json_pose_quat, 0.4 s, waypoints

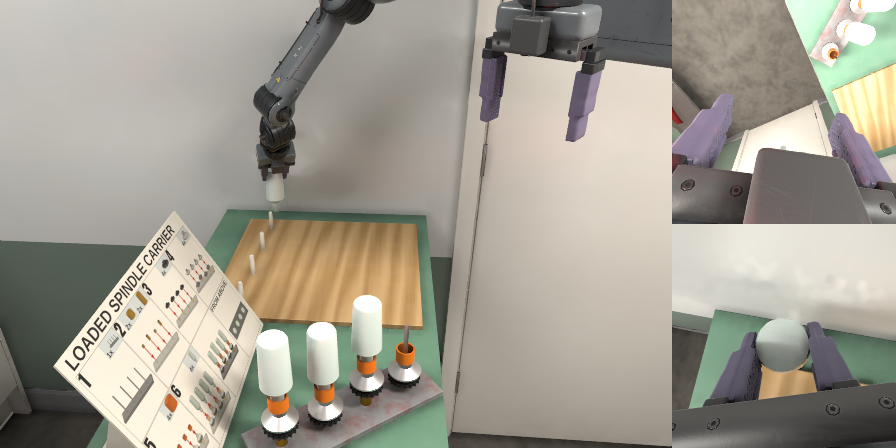R 98 -830 140, -32 -52 -79, -85 53 0, 44. L 392 -3 538, 0 0 -100, 0 -100 0, 94. Base. Camera 993 263 738, -63 -61 -47, -69 73 -1
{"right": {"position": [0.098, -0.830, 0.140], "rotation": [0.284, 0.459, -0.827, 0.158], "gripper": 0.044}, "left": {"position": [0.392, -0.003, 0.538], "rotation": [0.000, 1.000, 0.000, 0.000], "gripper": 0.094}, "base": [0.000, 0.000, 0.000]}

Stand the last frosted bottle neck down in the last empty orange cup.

{"right": {"position": [0.122, -0.774, 0.182], "rotation": [0.270, 0.523, -0.788, 0.180], "gripper": 0.034}}
